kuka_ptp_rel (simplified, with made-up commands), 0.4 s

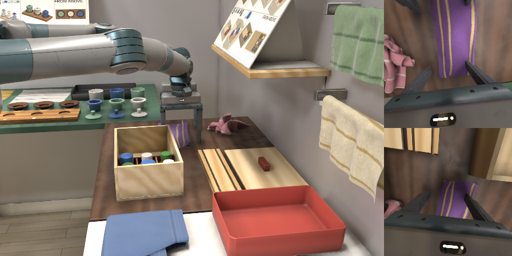R joints 94 -9 -115 56 -73 71 -26, 682 122 14, 1 0 -100, -100 6 -1, 109. L joints 86 38 -97 80 88 -80 -52, 701 282 14, 1 0 -100, -100 7 -1, 110. Torso joints 625. Base. Camera 476 -1122 532, 18 92 -35, 98 -19 0

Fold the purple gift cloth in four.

R: PTP_REL {A1 2.04, A2 1.32, A3 0.42, A4 4.79, A5 0.37, A6 0.16, A7 4.14}
R: GRIP(85.7)
L: PTP_REL {A1 1.17, A2 1.61, A3 0.36, A4 3.85, A5 0.41, A6 -1.89, A7 1.22}
L: GRIP(85.2)
